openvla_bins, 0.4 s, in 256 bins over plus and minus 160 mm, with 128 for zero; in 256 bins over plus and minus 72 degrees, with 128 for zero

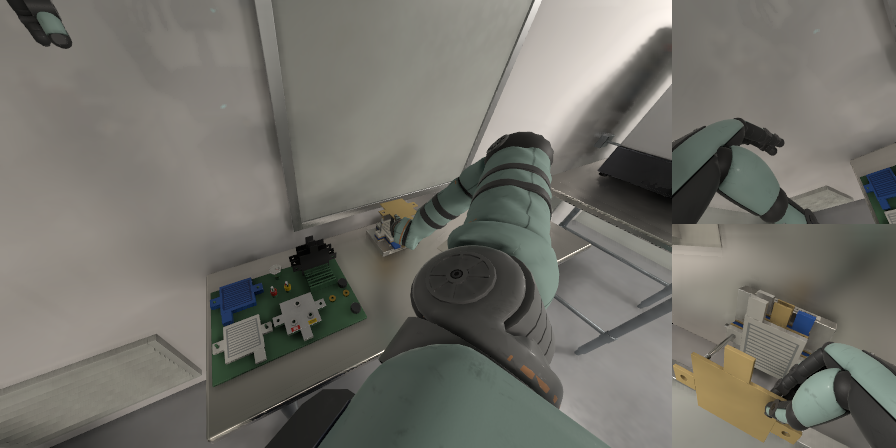R 215 -19 808, 5 -67 74, -7 74 67, 0, tips 12 33 104, 17 44 106, 3 45 105. L -258 -175 204, 0 75 66, 72 46 -52, 81, tips 13 10 103, 18 -89 104, 3 -90 105. Base. Head -46 41. Camera 692, 0 -75 -66

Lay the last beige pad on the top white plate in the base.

129 129 132 127 128 128 0 128 128 128 128 128 128 128 128 128 128 128 128 128 128 128 255 128 128 128 128 128 128 128 128 128 128 128 128 128 128
